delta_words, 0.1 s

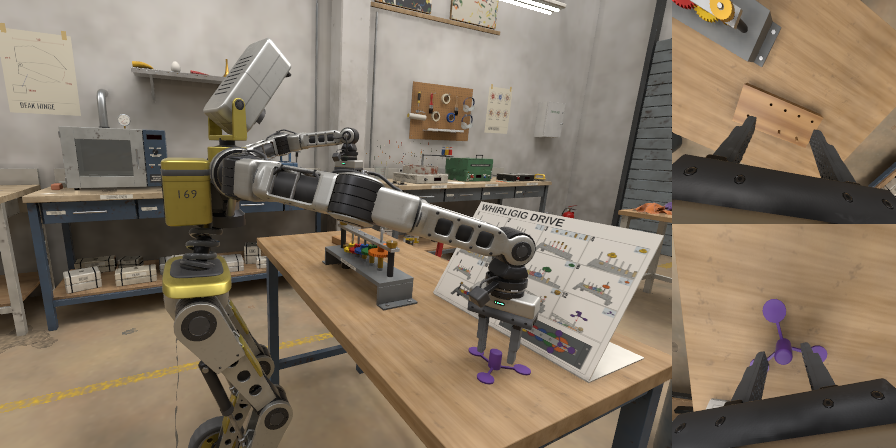R 317 372 590, 0 100 0, -75 0 66, 43. L 49 164 1326, 0 100 0, -67 0 74, 70. Base. Camera 407, 1 22 98, 100 -2 0

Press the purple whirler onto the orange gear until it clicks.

R down 8 tipaway 0 L right 0 B500500500
